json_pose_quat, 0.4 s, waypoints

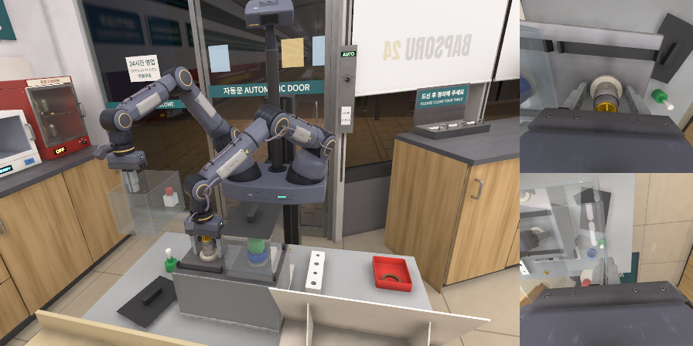R 525 -359 1096, 0 1 -100, 0 -100 -1, 4. L 563 -103 905, 0 0 -100, 0 -100 0, 72. Base. Camera 1234 289 1460, -89 -27 -37, -26 96 -7
{"right": {"position": [0.525, -0.359, 1.096], "rotation": [0.003, -1.000, -0.002, 0.001], "gripper": 0.004}, "left": {"position": [0.563, -0.103, 0.905], "rotation": [0.001, 1.000, 0.000, 0.000], "gripper": 0.072}, "base": [0.000, 0.000, 0.000]}

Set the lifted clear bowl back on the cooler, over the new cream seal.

{"right": {"position": [0.525, -0.359, 1.098], "rotation": [0.008, -1.000, -0.002, 0.000], "gripper": 0.000}, "left": {"position": [0.563, -0.103, 0.913], "rotation": [0.000, 1.000, 0.006, 0.002]}}
